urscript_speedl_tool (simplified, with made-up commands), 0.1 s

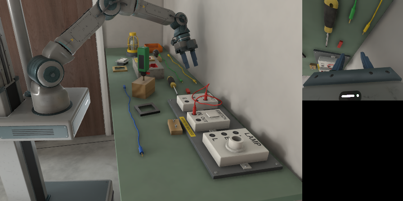R 198 367 1186, 29 88 -37, 80 -1 60, 48. Base. Camera 482, 0 43 90, 100 1 0

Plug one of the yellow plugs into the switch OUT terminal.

speedl(in_tool([0.092, 0.104, -0.023, -0.27, -0.35, -0.47]), a=5)
rq_move(144)
set_base([0.000, 0.000, 0.00])
